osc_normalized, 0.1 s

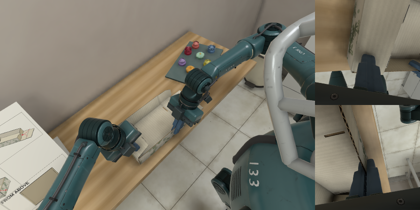R 378 -27 855, 6 43 -90, -100 6 -3, 1. L 418 123 892, -2 -34 -94, -6 -94 34, 0. Base. Camera 142 222 1477, 47 -37 -80, -70 -70 -9

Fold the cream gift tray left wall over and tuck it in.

[0.000, 0.000, 0.000, 0.000, 0.000, 0.000, 1.00, -0.001, -0.002, -0.017, 0.083, -0.009, 0.001, 1.00, 0.000, 0.000, 0.000]
